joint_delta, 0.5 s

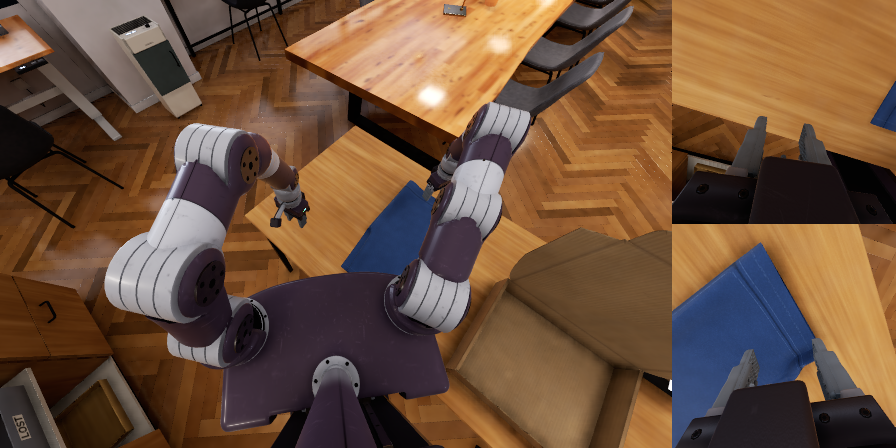R joints 33 67 -8 90 -1 28 -52, 465 -456 86, 4 -4 -100, 33 -94 5, 65. L joints -20 17 52 84 1 27 -22, 398 67 131, -1 0 -100, -65 -76 1, 41. Torso joints 785. Base. Camera 6 -11 841, 45 -6 -89, -14 -99 0

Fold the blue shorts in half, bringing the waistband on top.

R484572484389525596342500 B500500500
